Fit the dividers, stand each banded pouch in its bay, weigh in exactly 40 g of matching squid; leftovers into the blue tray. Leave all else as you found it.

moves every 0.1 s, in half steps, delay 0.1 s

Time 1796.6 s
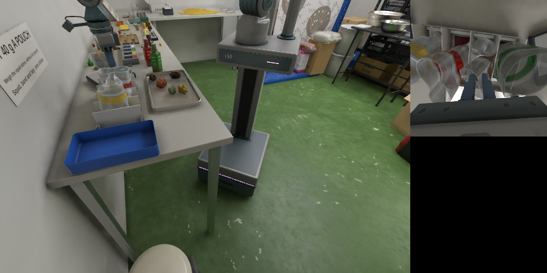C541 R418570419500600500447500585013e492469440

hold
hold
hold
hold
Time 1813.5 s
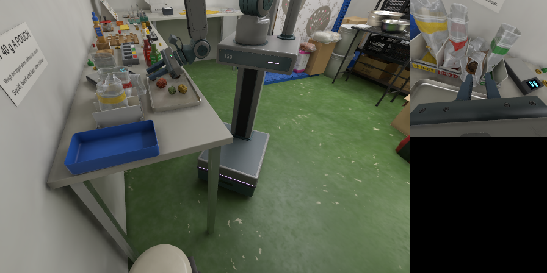C541 R445579432410539480462455581024e496467437

R496536495e463540510
R497522497e473522512
hold
R500500500
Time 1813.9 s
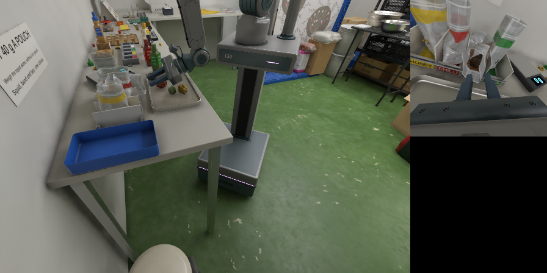C541 R445585431410539481464456582024e489475438

hold
hold
hold
hold
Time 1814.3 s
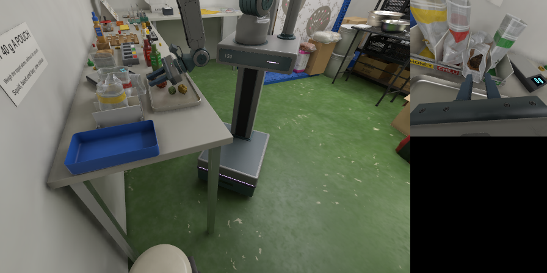C541 R444585431410539481463456582024e488475438

hold
hold
hold
hold
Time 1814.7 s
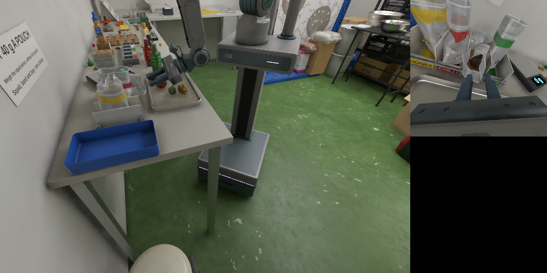C541 R444585431410539481463456582024e488475438

hold
hold
hold
hold
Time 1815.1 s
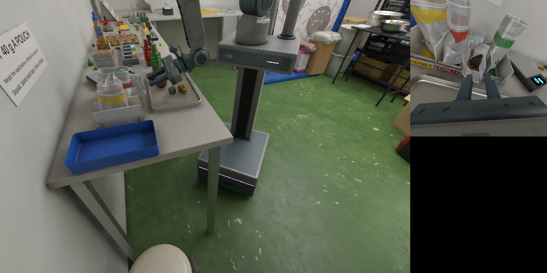C541 R444585431410539481463456582024e489475438

R485502496500500500496
R471504493
R466508493
R469510494
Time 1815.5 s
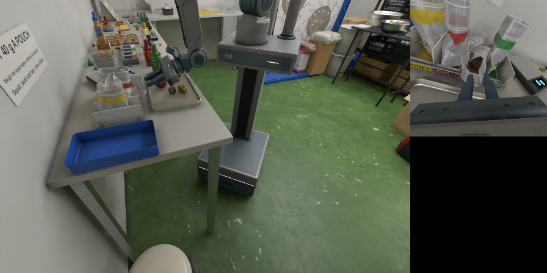C541 R441586430410539481463456582020e488475439

R471512493
R471512493
R472512495
R473512494
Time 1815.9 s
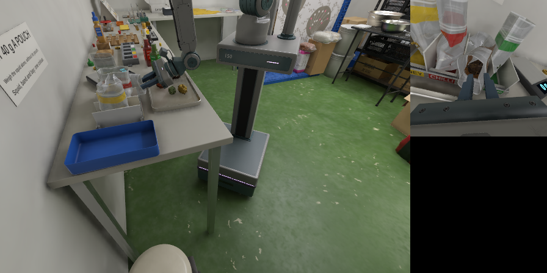C541 R435588429410539481463456582020e486477440

R483506496
hold
R500500500
R500500500500500500497
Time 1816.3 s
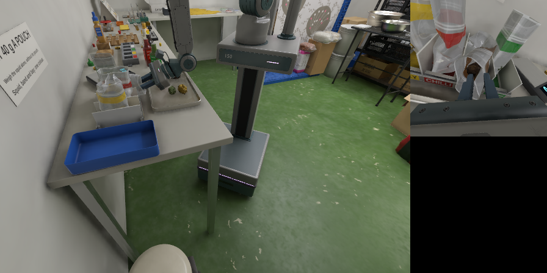C541 R432589429410539481463456582020e485479440

R500500500500500500497
R500500500500500500497
R500500500500500500497
R500500500500500500497
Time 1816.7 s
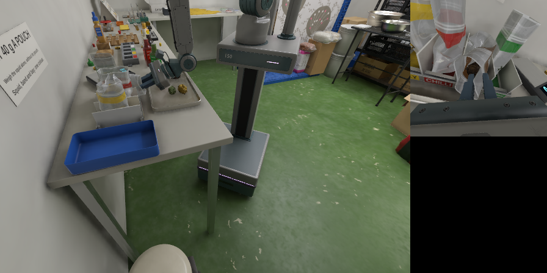C541 R432589429410539481463456582016e485479440

R500500500500500500497
R500500500500500500497
R500500500500500500497
hold
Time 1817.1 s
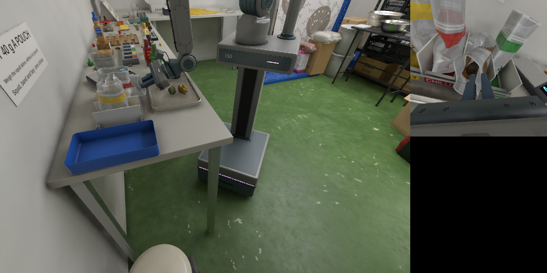C541 R432589428410539481463456582006e485479440

R500500500500500500497
hold
hold
hold
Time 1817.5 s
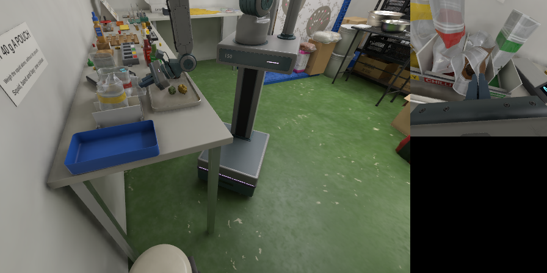C541 R432589428410539481463456582001e485479440

hold
hold
hold
hold
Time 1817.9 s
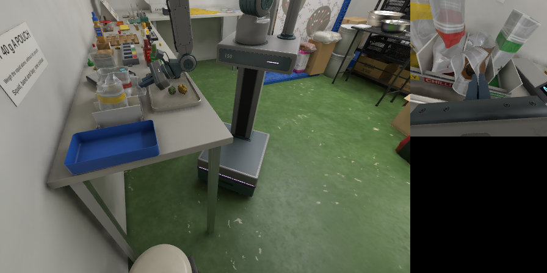C541 R432589428410539481463456582001e485479440

hold
hold
hold
R500498500
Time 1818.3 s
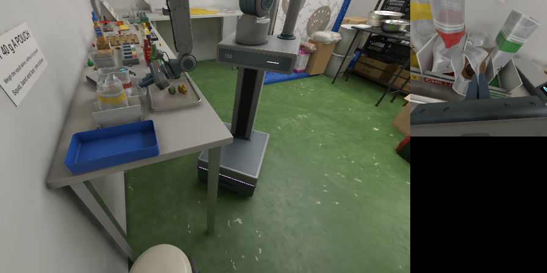C541 R432589428410539481463456582001e485479440

R500486500497502493500
R497472499493504488500
R497462497489504485500
R496462495491504484500
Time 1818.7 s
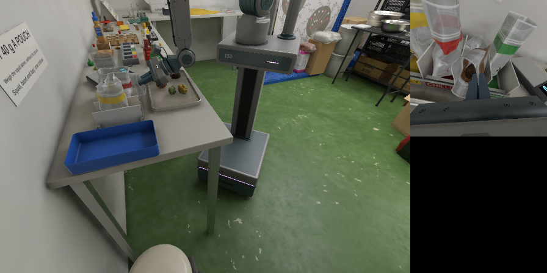C541 R431586428412543481463461584001e486474443

R496462495493504484500
R496460495492504482500
R495460498491504480500
R493460499490506478500
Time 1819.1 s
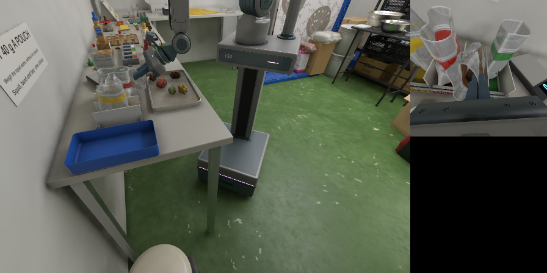C541 R431578427417552481461471587001e490463450

R494460496492506477500
R496460495491506475500
R496460495491506475500e528458544
R495464498492506477500e524464540
